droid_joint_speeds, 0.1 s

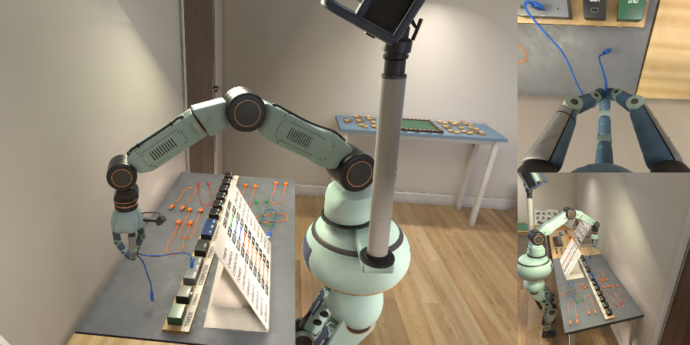R joints -19 50 67 -2 58 -41, 593 210 179, 0 0 -100, 48 88 0, 0, tips 0 -5 148, 6 5 148, -5 5 148. Torso joints 313. Base. Camera 191 1072 843, 6 -91 -41, -100 -8 4

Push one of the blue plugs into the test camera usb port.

[0.06, 0.20, -0.20, 0.01, -0.01, 0.11, 1.00, 0.000, 0.000, 0.000, 0.000, 0.000, 0.000, 0.000, 0.000, 0.000, 0.000, 0.000, 0.000, 0.00]
